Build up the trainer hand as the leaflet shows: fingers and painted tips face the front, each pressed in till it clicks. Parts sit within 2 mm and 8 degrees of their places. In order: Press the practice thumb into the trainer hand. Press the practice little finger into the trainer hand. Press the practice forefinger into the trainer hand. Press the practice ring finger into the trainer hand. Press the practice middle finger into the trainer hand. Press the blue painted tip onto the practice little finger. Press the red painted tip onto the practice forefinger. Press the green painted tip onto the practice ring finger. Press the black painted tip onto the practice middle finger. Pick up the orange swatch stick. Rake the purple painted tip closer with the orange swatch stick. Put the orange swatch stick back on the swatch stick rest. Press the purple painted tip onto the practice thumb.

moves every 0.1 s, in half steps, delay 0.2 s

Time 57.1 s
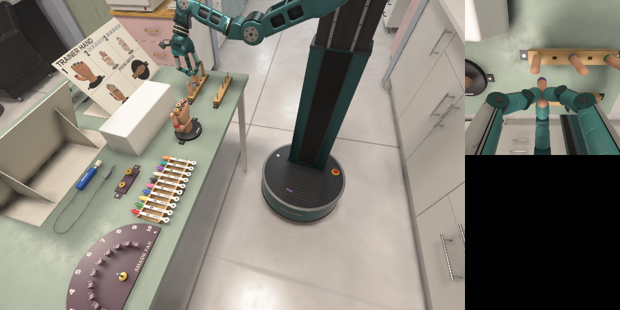C552 R447636469511599497572494569005t500490651i509505651m489506652e514597464

R496458400
R492464400500500500500
R490468402500500504500
R490472412500500506500
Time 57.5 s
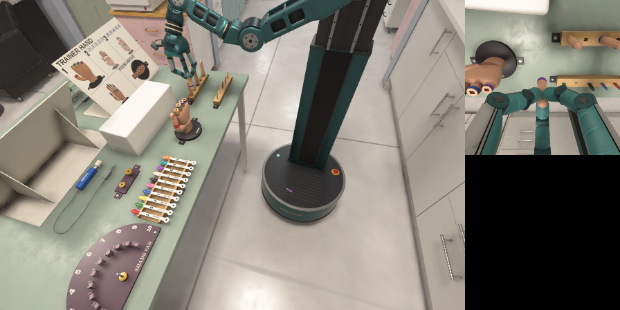C552 R447628450513599497572493569005t500490651i508505651m489506652e512597456

R491476426
R492484444500500502500
R493490464500500502500i482491489
R497494480i482491489
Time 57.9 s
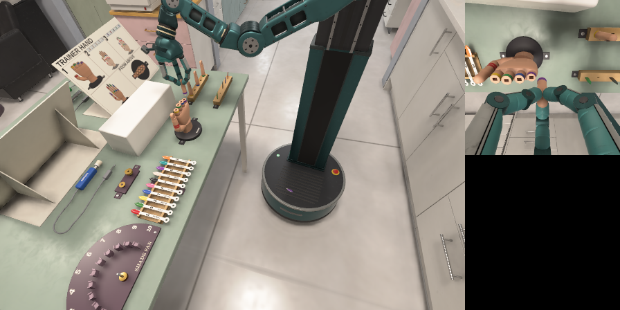C552 R444622430510599497572495569005t500490651i508505651m489506652e510595443

Ri482491489
Ri482491488
Ri482492488
Ri482492488
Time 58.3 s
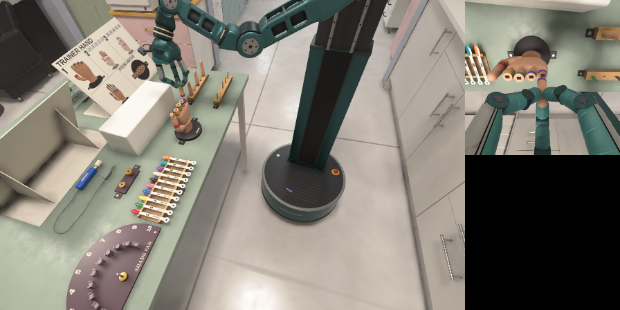C552 R444621427509600497572495569005t500490651i508505651m489506652e509594442

Ri482492489m521488486
R500500500504500502500i482492489
R500502498508500504500i482492489m521488485
R500506498i482492489
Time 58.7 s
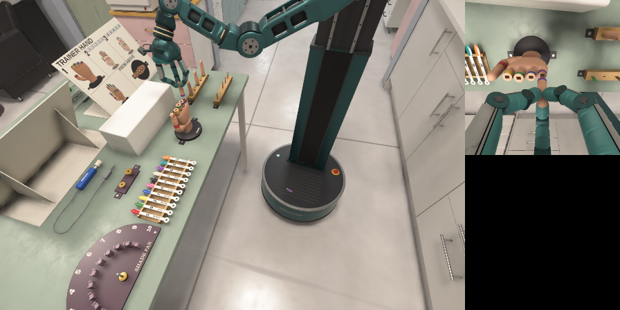C552 R444621428509600497572495569005t500490651i508505651m489506652e509594442

R500510498i482492489
R500512500i482492489
R500514500i482492489
R500514500i482492489
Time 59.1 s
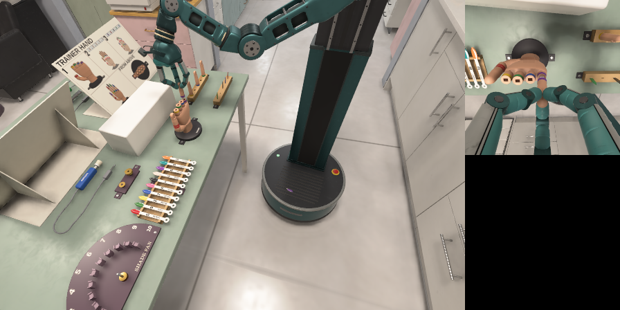C552 R444623427507600500572494569005t500490651i508505651m489506652e510596441

R500516500t499512493i482492489
R500516500t499512493i482493489
R500516500t499512493i482493489
R500520500t499512493i482493489
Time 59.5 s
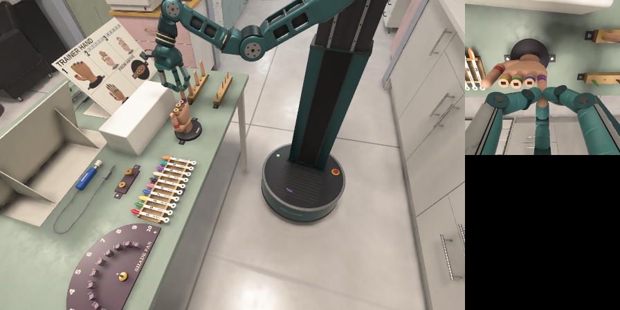C552 R444626427508600500572494569005t500490651i508505651m489506652e511597441

R500524500t499512494i482493489
Rt499512494i482493490
Rt499512494i482493490
Rt500513493i482490488m519489488
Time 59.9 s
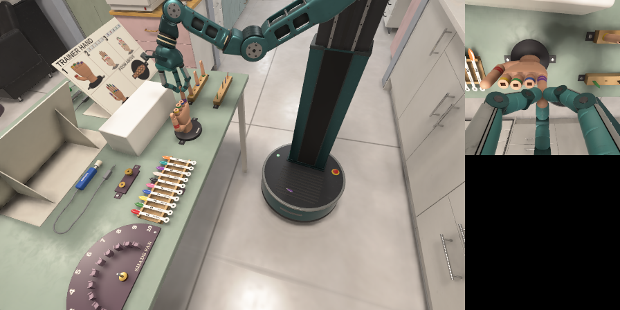C552 R444626427507600500572495569006t500490651i508505651m489507652e511598441

R500522500
hold
R500518500
R500506500
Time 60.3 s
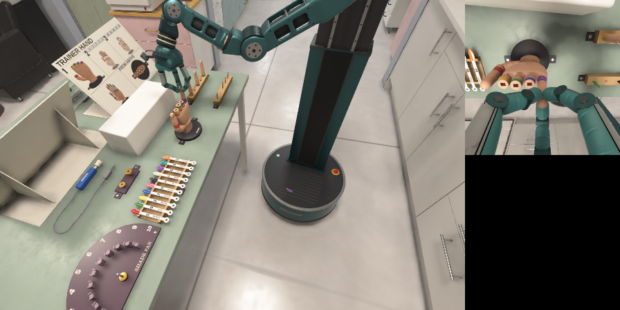C552 R444626428507600500572495569005t500490651i508505651m489507652e511598441

R500498500
R500494500
hold
R502494498
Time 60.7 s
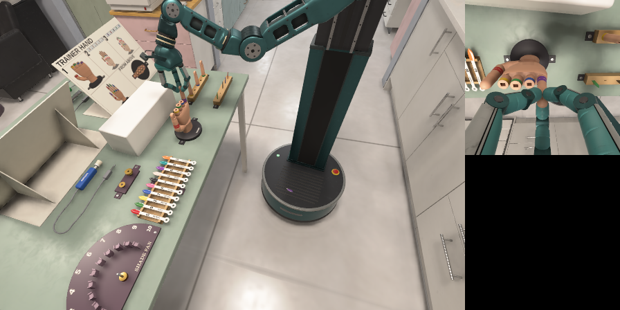C552 R443626428508600500572494569006t500490651i508505651m488507652e511597441

hold
hold
R502494500i483490489
Rt500506497i492495495m509495495
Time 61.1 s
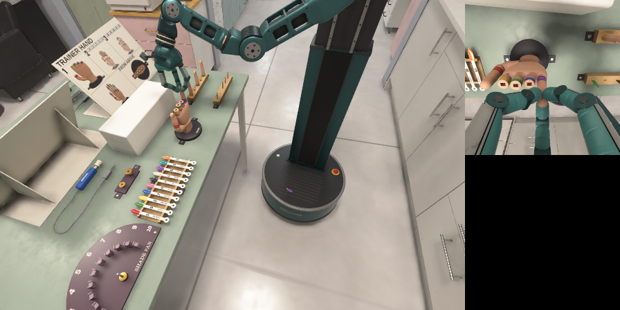C552 R444626428508600500572494569006t500490651i508505651m489507652e511597441

Rt500499500i499500500m499500500
Ri501500500
Rt500499500i501501500m498501500
Rt500498499i501501499m498501499
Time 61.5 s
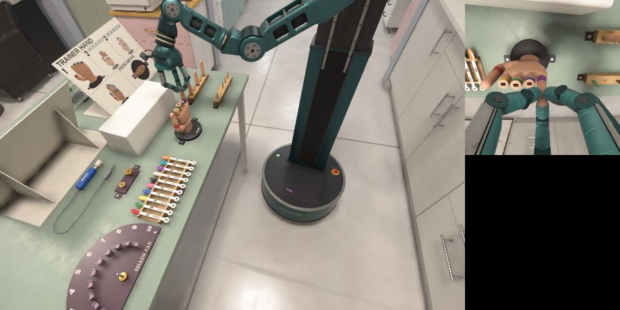C552 R444626428508600500572494569008t500488652i510506652m488507652e511597441

Rt500497499i502501499m497502499
Rt500493500i507504500m496502500
Rt500494501
Ri505503501
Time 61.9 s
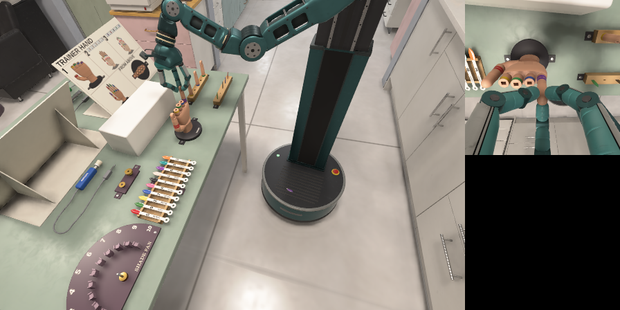C552 R444625428507600500572494569013t500486651i511507651m486508651e511597441

Rt500498501
R500494500
R500482500
R500474504
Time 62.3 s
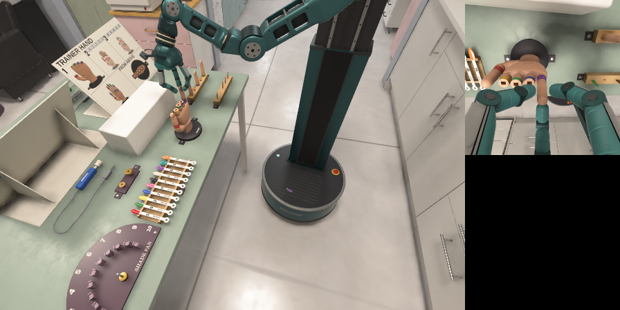C552 R444625428508600500572494569023t500480652i517510652m483510652e511597441

R500472512
R499480530500500502500
R496492550
R495510570500500502500
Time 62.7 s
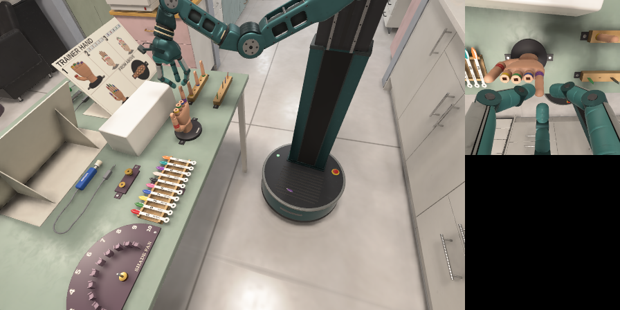C552 R444620429507600500572495569023t500480652i517510652m483510652e509595441

R493524582500500502500
R492538588500500504500
R493546586500500504500
R495554582500500504500
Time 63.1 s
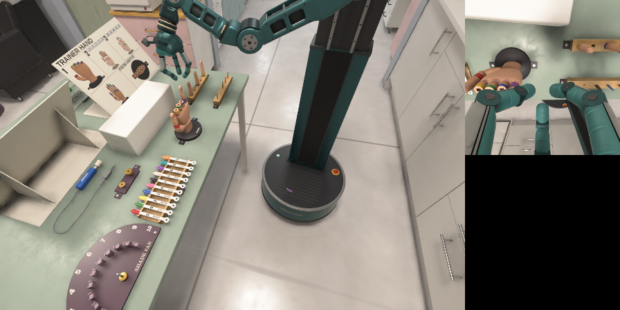C552 R442623445505600500572496569023t500480652i517510652m483510652e510595449

R495558580500500506500
R495562572
R496564562500500504500
R496562546
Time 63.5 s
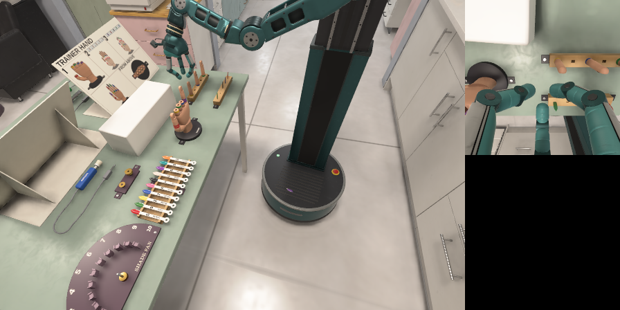C552 R441635464502600500572499569023t500480652i517510652m483510652e513598459

R499556526
R500544510
R500530504
R500516500
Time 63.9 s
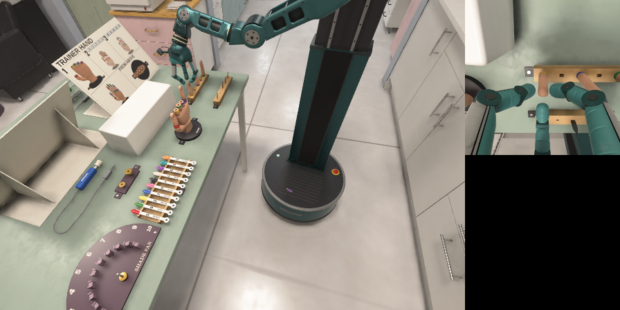C552 R440649472501600500572500569023t500480652i517510652m483510652e515599464

hold
R500500500500500502500
hold
hold
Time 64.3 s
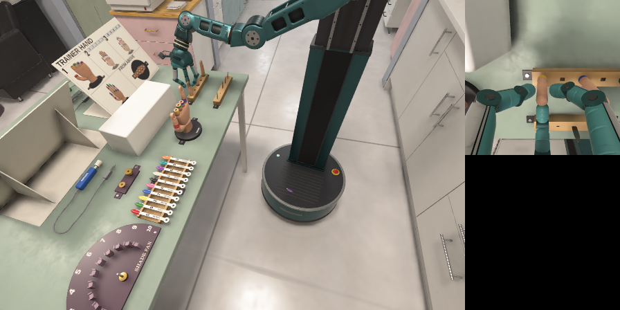C552 R440651472500600500572500569023t500480652i517510652m483510652e515599464

Rt500505500i496498500m503498500
hold
Rt500505500i496498500
Rt500505500i496498500m504498500
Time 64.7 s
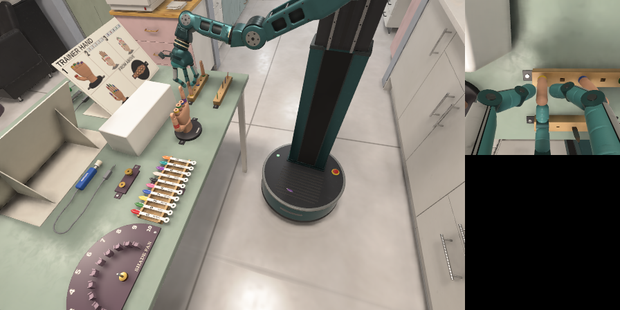C552 R440651472500600500572500569020t500482652i516509652m484509652e516600464

Rt500505500i496498500
Rt500505500i496498500m504498500
Rt500500499i496497500m499500500
Rt500504498i495497497m505497497
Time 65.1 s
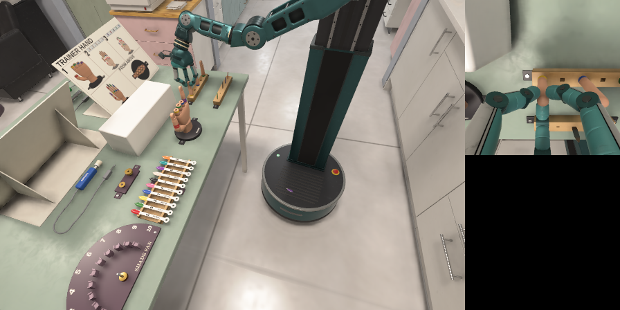C552 R440651472500600500572500569011t500488653i512507653m487507652e516600464

Rt500510494i488493492m513493492
Rt500514493i484491489m518489489
R500492500t500511495i487493492m515491492
R500478500t500510495
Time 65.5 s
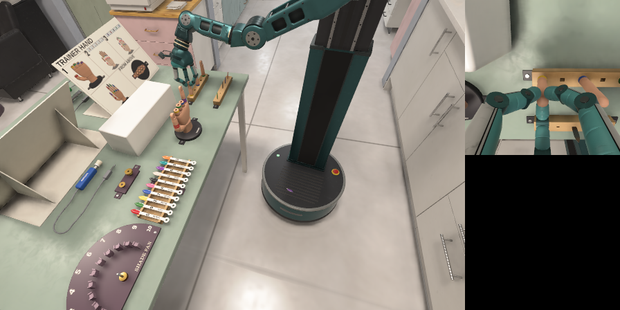C552 R440651472500600500572500569008t500489652i510506652m488507652e516600464

R498460492i487493492m515491491
R499448480t500511494
R496438460i486492491
R494434438500502500500m516490490
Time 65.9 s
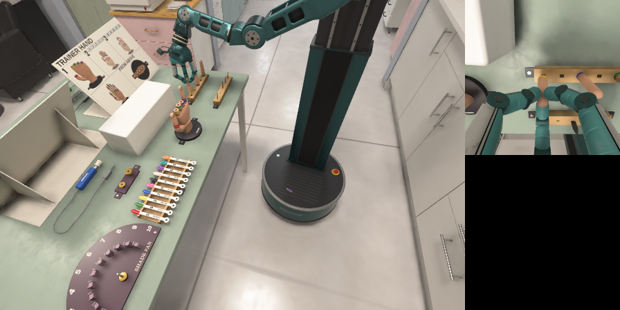C552 R440644470500600500572500569007t500489652i510506652m488507652e515599464

R493438422502502502500t500512494m516490490
R493446414i485492491
R492452408i485492490m517490489
R490456408t500512493i484492490m517489489
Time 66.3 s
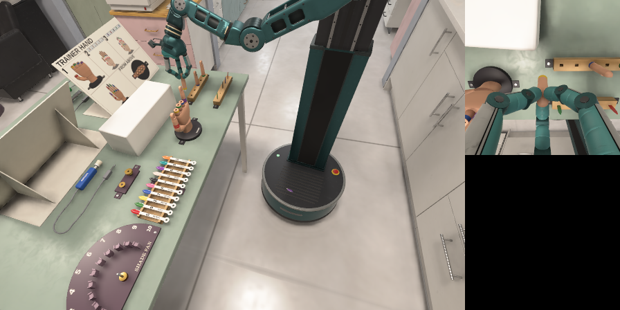C552 R438630454498600501573501569007t500490652i510506652m488507652e512598455

R492460406498500498500t500513493m518489489
R492462404498500496500i484491490m518489488
R496466406498500494500i483491489m518489488
R500470408496498494500i483491489m519488487
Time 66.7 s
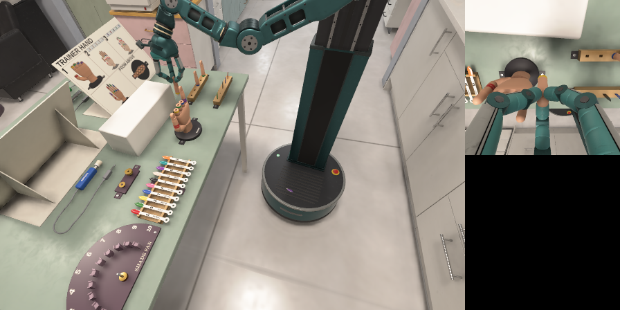C552 R437622436500600500573500568007t500490652i509505652m488507652e509594447

R505478420496498492500t500514492i483491489m519488487
R511486434498500492500i482491488m520488487
R514494453498500494500
R513498469498500496500
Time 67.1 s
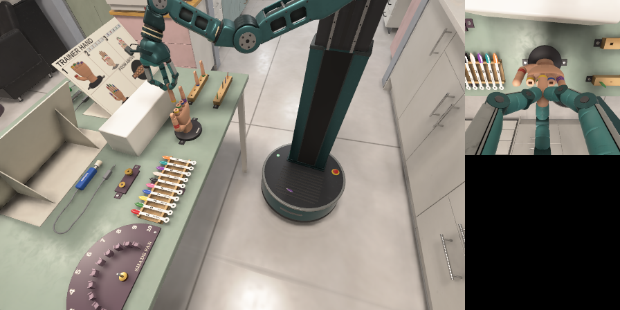C552 R437616416506600498572497569007t500490652i509505651m489507652e506586434

R509500484498500498500
hold
Ri482491489m519488487
Ri482491489m519488487
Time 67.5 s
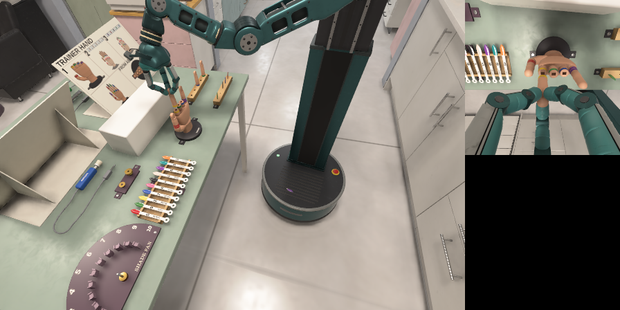C552 R439616411508600497572496569007t500490652i509505651m489507652e506586432

Ri482491489m519488487
R500500500i482491489m519488487
Ri482491489m519487487
R500500500502500502500t499514492i482491488m519487486
R502500500504500508500t499514492i482492488m519487486
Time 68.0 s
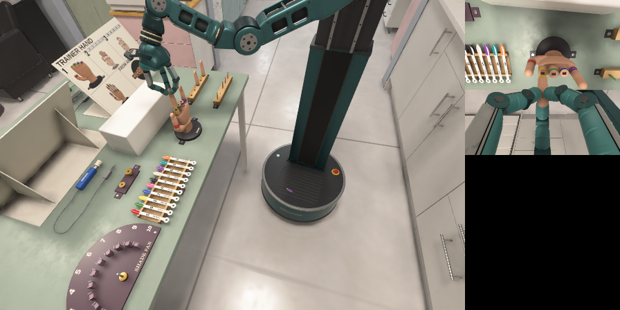C552 R439616411508600497572496569007t500490652i509505652m488507652e506587432

R502502498i482492489m519487487
R502506498t499514492i482492489m519488487
R500510500500500502500t499514492i482492489m519487487
R500514500i482492489m519487487
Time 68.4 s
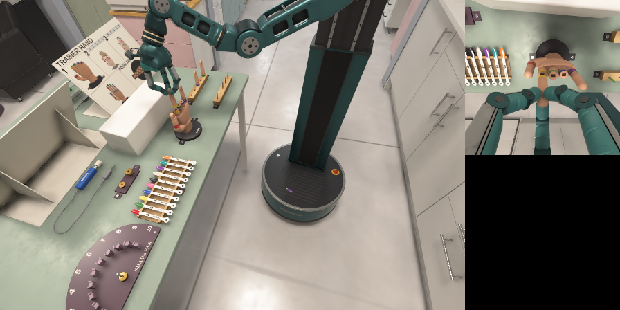C552 R439617411504600499572498569006t500490652i509505651m489507652e507589432

R500514500500500500500i482492489m519487487
R500514500t499514493i482492489m519487487
R500516500t499514493i482492489m519487487
R500516500t499514493i482492489m519487487
